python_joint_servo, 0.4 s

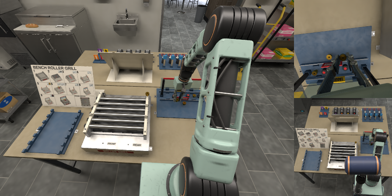R joints 7 41 2 100 -1 39 -14, 537 -48 81, 0 1 -100, -16 99 1, 25. Torso joints 441. Base. Head 3 50. Camera -3 138 716, 64 3 -76, 5 -100 0
arm.servo_j([0.121, 0.707, 0.031, 1.747, -0.021, 0.685, -0.240])
arm.gripper.move(0.025)
torso.move(0.441)
base.move(0.000, 0.000, 0.000)
head.move(0.052, 0.869)

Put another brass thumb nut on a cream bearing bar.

arm.servo_j([0.080, 0.534, 0.202, 1.909, -0.151, 0.716, -0.583])
arm.gripper.move(0.015)
